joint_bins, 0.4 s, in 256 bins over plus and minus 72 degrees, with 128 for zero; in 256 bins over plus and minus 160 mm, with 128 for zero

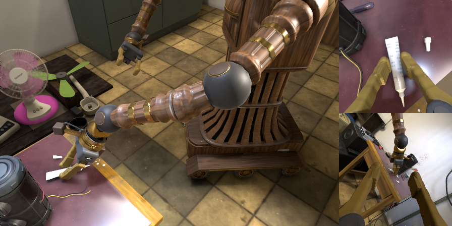R joints 77 11 50 62 53 -57 -6, 501 84 571, 1 100 6, 80 -4 60, 50. L joints 68 47 85 64 39 34 68, 654 439 468, 66 20 -72, 29 -96 0, 19. Torso joints 87. Camera 382 842 1054, -2 -73 -69, -100 3 0

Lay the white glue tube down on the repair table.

128 128 128 128 128 128 128 128 128 128 128 128 128 128 128 76 128
